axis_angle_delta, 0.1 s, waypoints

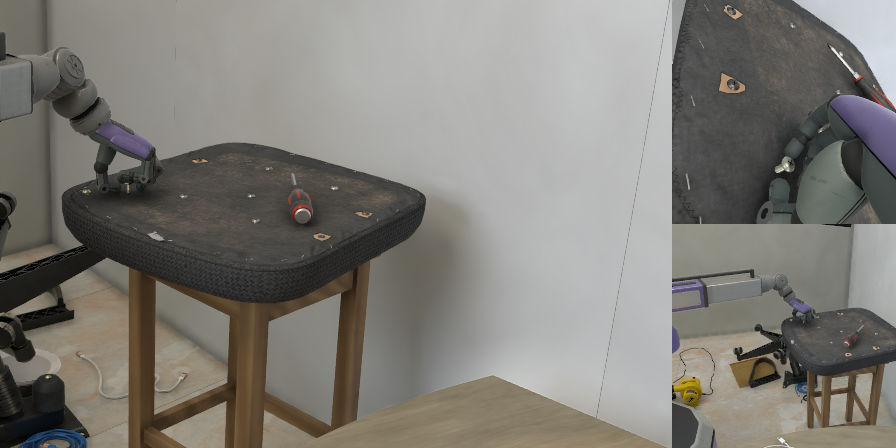R 220 776 199, 0 0 -100, 79 61 0, 8, tips 17 29 104, 18 67 105, 6 36 87, -9 32 78, -18 32 70. Camera 964 -712 783, -24 90 -35, 96 28 7

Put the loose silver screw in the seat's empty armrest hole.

position: -0.1 0.0 0.0; rotation: 0.07 -0.34 0.94 0.4; gripper: 0.1; thumb: 0.0 0.4 0.0; index: 0.1 -0.7 -0.1; middle: 0.0 0.0 0.0; ring: 0.0 0.0 0.0; little: 0.1 0.0 0.0
